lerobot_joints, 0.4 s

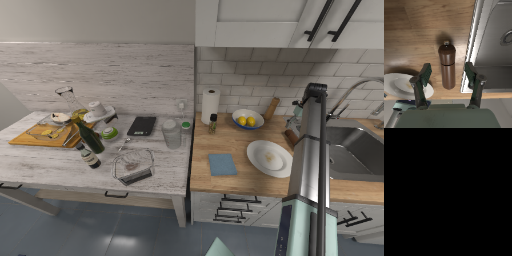R joints -12 104 217 223 -4 -111 -28, 878 169 82, -11 -9 -99, 63 -77 0, 74. Torso joints 513. Base. Camera 16 227 600, 55 51 -66, 68 -73 0
{"j1.pos": -12.5, "j2.pos": 103.8, "j3.pos": 217.1, "j4.pos": 222.6, "j5.pos": -3.7, "j6.pos": -111.0, "j7.pos": -27.8, "grip.pos": 77, "t1.pos": 512.7, "forward.pos": 0.0, "left.pos": 0.0, "turn_left.pos": 0.0}

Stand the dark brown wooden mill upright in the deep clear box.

{"j1.pos": -12.4, "j2.pos": 100.5, "j3.pos": 209.2, "j4.pos": 214.8, "j5.pos": -3.6, "j6.pos": -107.7, "j7.pos": -27.7, "grip.pos": 74, "t1.pos": 512.8, "forward.pos": -0.2, "left.pos": 0.1, "turn_left.pos": 0.0}
